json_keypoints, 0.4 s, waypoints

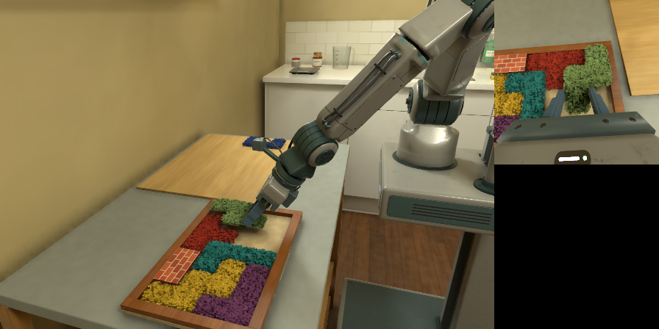R 445 372 52, 59 2 -81, 3 -100 0, 47. Base. Camera 222 1031 469, 31 -87 -39, -95 -32 -2
{"arm": {"points": [374.4, 369.7, 148.3, 444.5, 405.7, 51.8, 446.4, 338.5, 51.5]}, "base": [0.0, 0.0, 0.000]}

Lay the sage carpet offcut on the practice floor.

{"arm": {"points": [374.9, 369.6, 132.8, 445.1, 400.5, 36.2, 446.8, 343.3, 36.1]}, "base": [0.1, 0.0, 0.000]}
